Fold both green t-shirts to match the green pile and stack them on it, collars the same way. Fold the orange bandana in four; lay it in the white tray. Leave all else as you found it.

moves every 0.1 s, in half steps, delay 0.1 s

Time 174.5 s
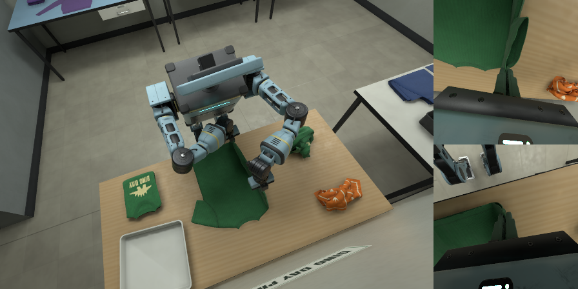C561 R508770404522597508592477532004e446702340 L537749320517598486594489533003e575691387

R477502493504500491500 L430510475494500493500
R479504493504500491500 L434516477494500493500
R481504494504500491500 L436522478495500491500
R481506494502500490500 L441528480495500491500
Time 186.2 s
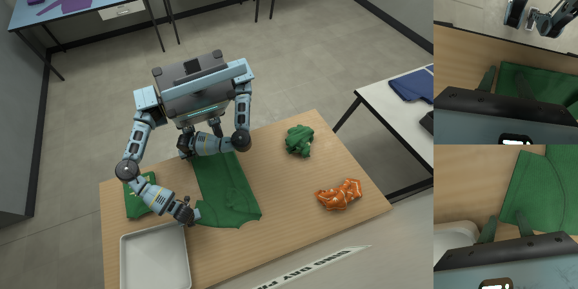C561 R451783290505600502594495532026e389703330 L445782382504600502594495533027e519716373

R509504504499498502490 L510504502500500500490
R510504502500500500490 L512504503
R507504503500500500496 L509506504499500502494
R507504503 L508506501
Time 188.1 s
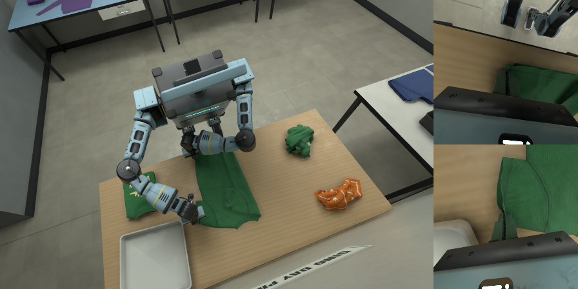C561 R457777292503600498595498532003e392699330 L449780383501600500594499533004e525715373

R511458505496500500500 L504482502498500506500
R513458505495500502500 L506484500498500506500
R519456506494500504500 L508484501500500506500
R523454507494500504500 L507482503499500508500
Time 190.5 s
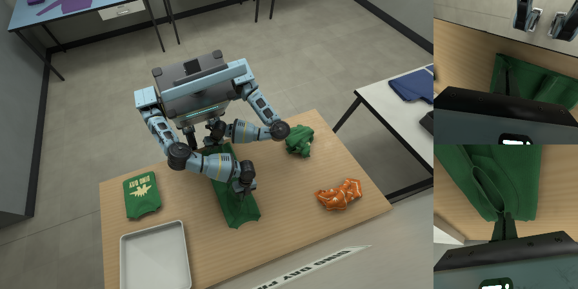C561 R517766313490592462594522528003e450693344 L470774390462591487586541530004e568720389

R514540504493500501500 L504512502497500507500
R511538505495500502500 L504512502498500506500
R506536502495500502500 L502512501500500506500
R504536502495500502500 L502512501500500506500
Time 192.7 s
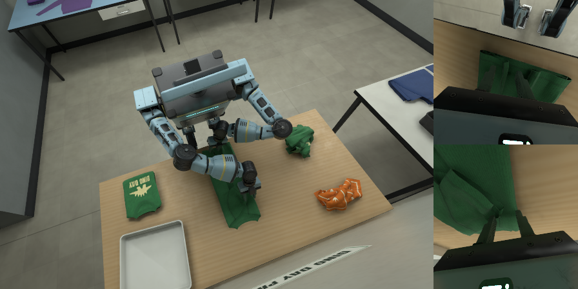C561 R528775317509593464595503531042e450699344 L479777393476597491591526532042e569714388

R491456507 L539466475511500468500
R483448510503502499500 L541460463511500468500
R479462515506510500500 L539466464508490480500
R472482515512520498500 L537478474504480495500
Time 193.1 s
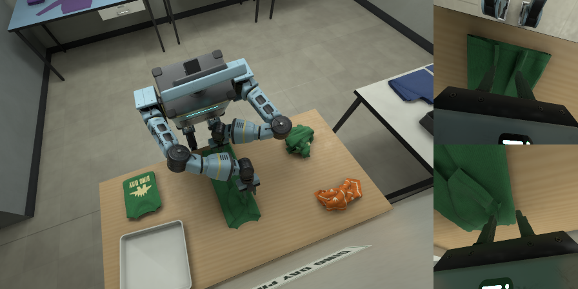C561 R526765319512593465595499531042e445693341 L488769387498600499594502534042e566703384

R465490516514524497500 L538484477502474501500
R461490516514526497500 L538486477499474502500
R452492517513526499500 L535486478499474502500
R447494519514526497500e456484482 L534488480501474503500
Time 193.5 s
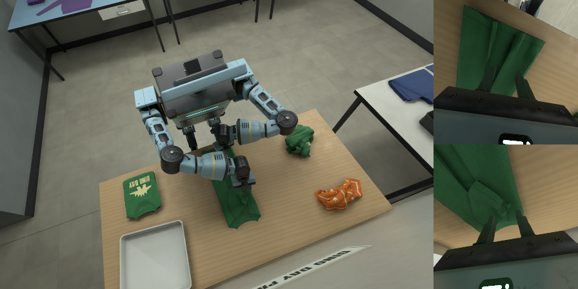C561 R518763322509596473599495513042e438691337 L496766382498600500586502551042e575701390

R441494521514526497500 L537490479501474503500
R437494522514524497500 L538490481499474502500
R433496522514524497500 L537490485499474502500
R429496520513524499500 L534492486499476502500
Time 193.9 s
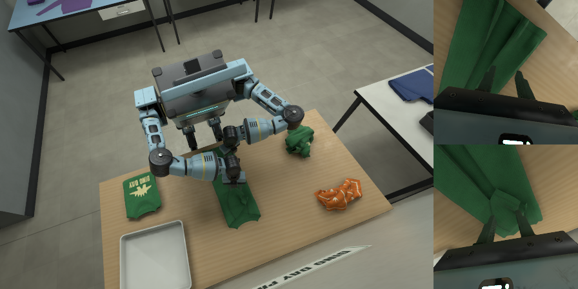C561 R503762328507598482599492491042e425688333 L505763378496600500573503569042e582700397

R427498520513522499500 L533494488499478502500
R427498520512522498500 L534494490501478503500
R426498521512520498500 L532494491501478503500
R427498520512518498500 L530496495499480502500
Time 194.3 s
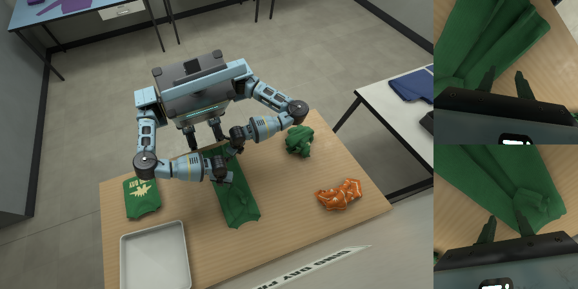C561 R489761331506599489597491476042e410687330 L511762375494600499561504579042e588700404

R430498518512518498500e429494499 L528496496499482502500e518492525
R431498519510518498500 L527498498502484501500
R432500517509516499500 L526498500502484501500
R435500516509514499500 L523498501499484502500
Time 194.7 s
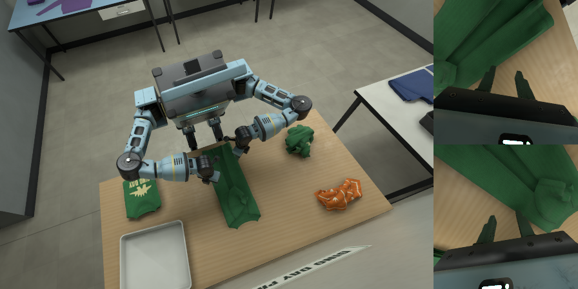C561 R473761336507600495592492462042e394687330 L518761375493600499550505586042e592699409

R437500515509514499500 L523498503499486502500
R437500515507514499500 L523500503500486500500
R437500515507512499500 L521500502500486500500
R444500514506512500500e443496518 L518500503500488500500
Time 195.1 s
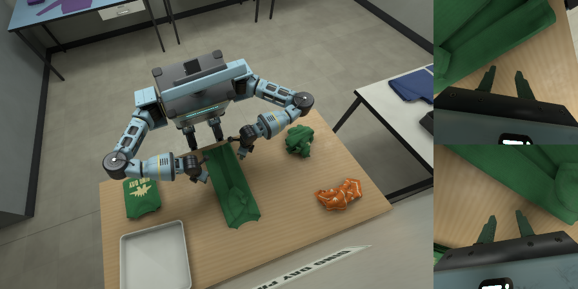C561 R459761339508600500588493452042e379688333 L523761375492600497540506592042e595699415

R466500510 L512500503
R488500504502502501500 L504500502500498500500
R500502500 L500502500
hold
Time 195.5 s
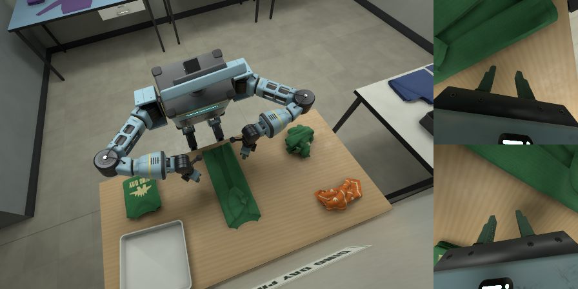C561 R453761341508600503585494448042e374687335 L524761376492600497536506593042e596699416

hold
hold
B496503499
B486509498
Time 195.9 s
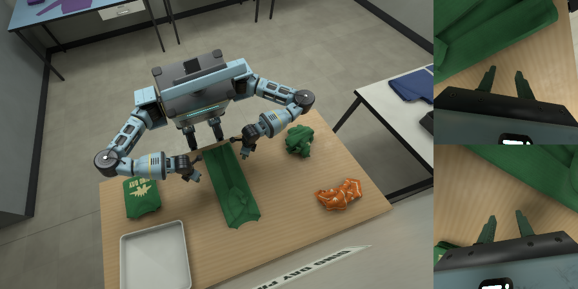C561 R453761342508600503585495448042e375687335 L525761376492600497536505593042e596699417

B474516497
B467520496
B470519496
B482511498
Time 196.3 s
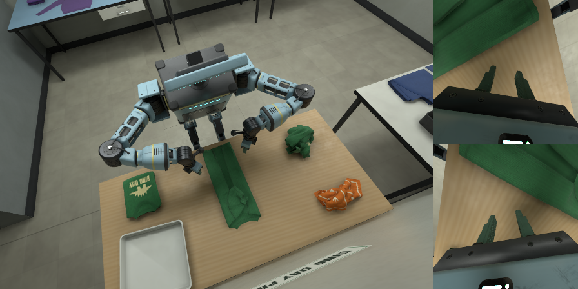C561 R455760356508600502585494447042e376687350 L527760390492600497537506593042e599699429

hold
L498502490502500501500
hold
L501500503
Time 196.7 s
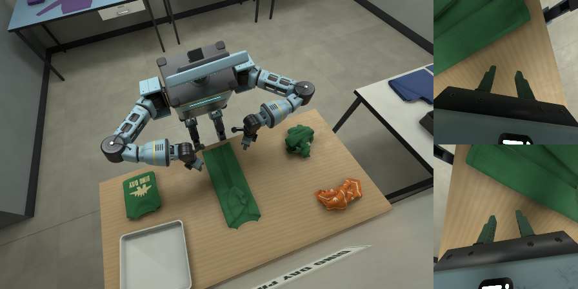C561 R455761356508600503585495447042e377687352 L527761390492600497537505593042e599699431

hold
hold
hold
R501504507501504498500 L495504502500496500500
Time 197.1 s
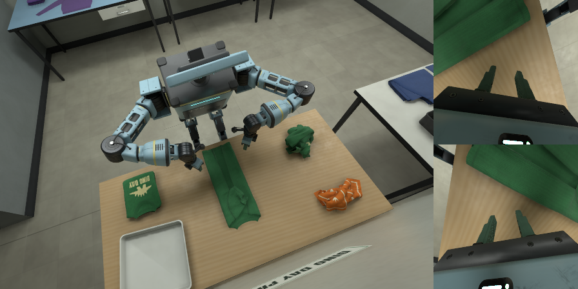C561 R456761357508600503585494447042e377687352 L527761391492600497537506593042e599699431

R504506517501510498500 L489506506499490502500
R505510524503514499500 L481510509500486504500
R506514528503516497500 L476514510500482504500
R507518535504520495500 L469518513500478504500
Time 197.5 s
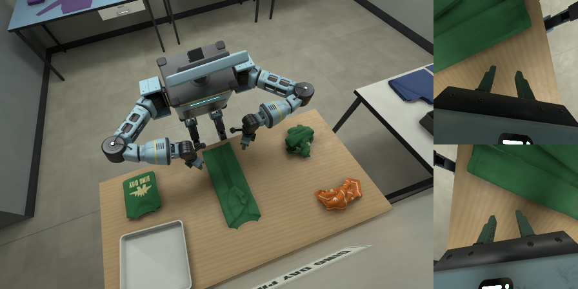C561 R457763362510599503579494439042e377689351 L523763392490599496527506596042e598701429

R508520542504526495500 L463520515500474506500
R512524550504530495500 L458522517501470509500
R514526556507532494500 L455526520501466509500
R513526557507534494500 L455528520501464509500
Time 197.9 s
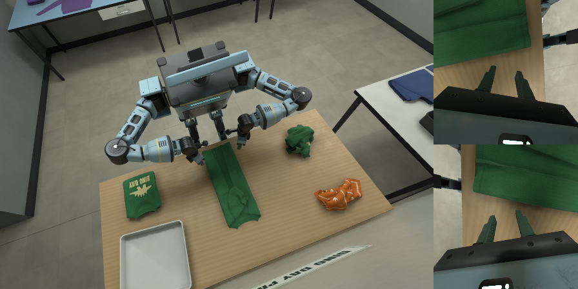C561 R459768372515599504564493423042e379693350 L514768396485599494505507600042e595707426

R511526557505534493500e520524493 L455526520501464509500
R512526555505532493500 L457524519500466506500
R511522548506528496500 L461522516500470506500e479526478
R508518538503522497500 L469518513500476506500
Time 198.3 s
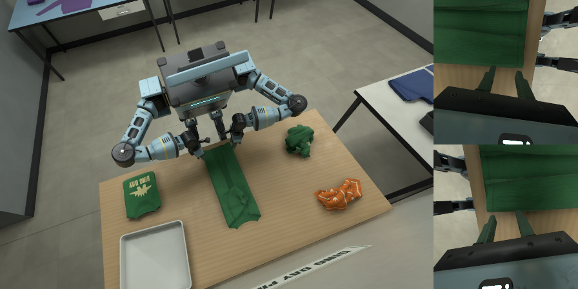C561 R462773384520598504544494410042e384700349 L505773400482598490479506598042e591714421

R507514529503518497500 L474514511500482504500
R505512524503514497500 L481512509500486504500
R504508517502512496500 L487508505501488503500
R502504510 L492504503
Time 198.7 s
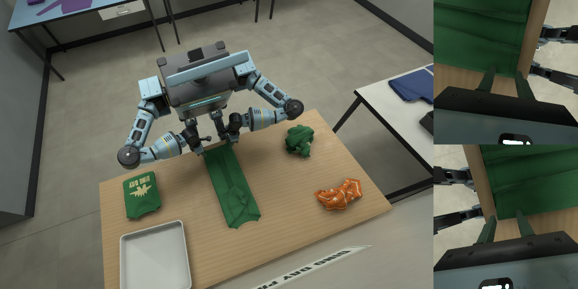C561 R463776389523597503533495406042e386705349 L501776402480597488467505594042e588718419

hold
hold
hold
R501508503497500501500 L500508506496500498500
R502516505495500502500 L497516512495500496500
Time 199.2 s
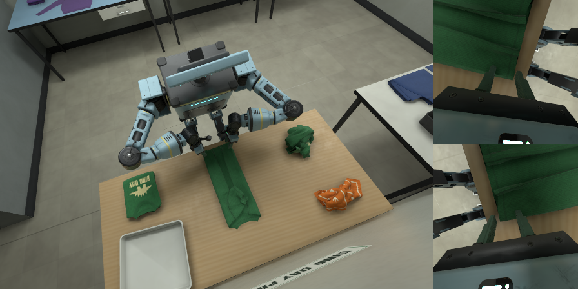C561 R463777390523597502532494405042e387706348 L500777403481597487467506594042e588719419

R502520505495500502500 L497518512497500497500
R501520503496502500500 L500518506
R499522502 L501520503498500499500
R500522500 L500520500
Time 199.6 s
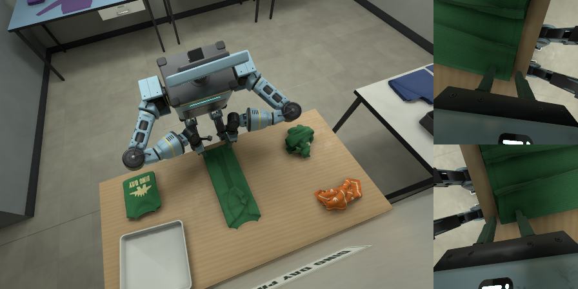C561 R463781390523597499531492405042e390710348 L500781404483597485467508594042e586722419

R500514500 L500514500
hold
hold
hold
R502504496500500500492e503494499 L502506496500500500492
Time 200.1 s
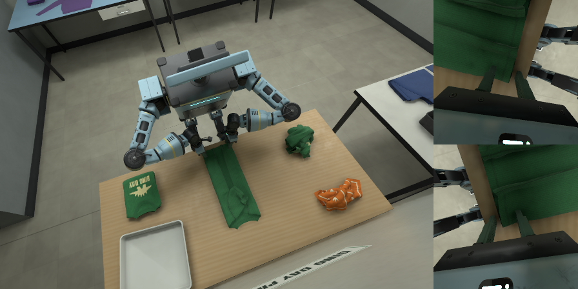C561 R463782390522597499531492405042e390710349 L500782404483597485467508594042e586723419

R503504493500500500484 L503504493500498500484
R505504487 L504504486498498499500
R504504491500500500490 L503504488500500500490
R502504490500500500490 L505504489500500500490
